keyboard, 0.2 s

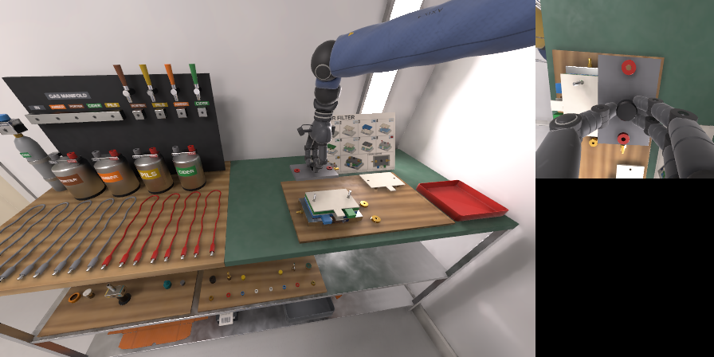R 184 372 602, -1 100 -2, -14 2 99, 22, tips 0 -23 176, 15 22 178, -15 22 178. Base. Camera 540, 0 59 81, 100 0 0

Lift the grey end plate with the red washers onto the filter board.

> a12 f25 w23 x15
